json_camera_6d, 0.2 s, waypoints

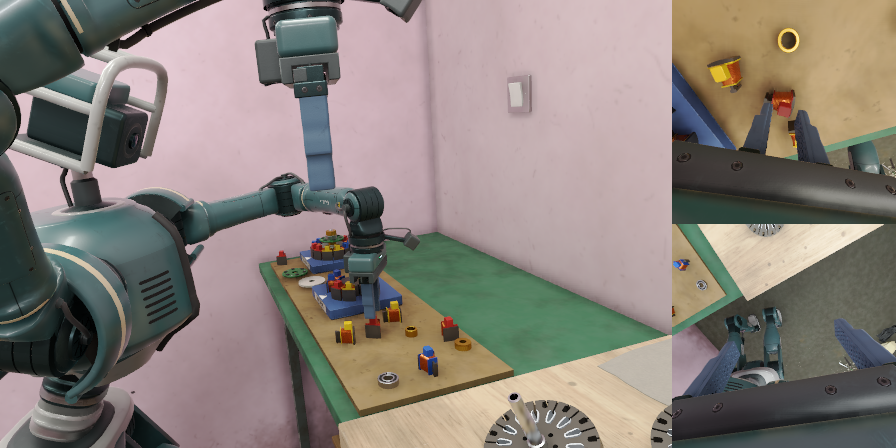R -14 -53 470, 10 97 23, 3 23 -97, 110. L 71 165 999, 9 97 23, -31 25 -92, 27. Base. Camera 465, -10 -97 -23
{"right": {"position": [-0.014, -0.053, 0.470], "rotation": [0.995, -0.102, 0.010, 0.033, 0.227, -0.973], "gripper": 0.110}, "left": {"position": [0.071, 0.165, 0.999], "rotation": [0.945, -0.011, -0.328, -0.314, 0.252, -0.915], "gripper": 0.027}, "base": [0.000, 0.000, 0.000]}

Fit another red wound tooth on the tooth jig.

{"right": {"position": [-0.014, -0.053, 0.470], "rotation": [0.995, -0.102, 0.010, 0.033, 0.227, -0.973], "gripper": 0.110}, "left": {"position": [0.072, 0.177, 1.002], "rotation": [0.943, -0.015, -0.333, -0.319, 0.251, -0.914], "gripper": 0.027}, "base": [0.000, 0.000, 0.000]}
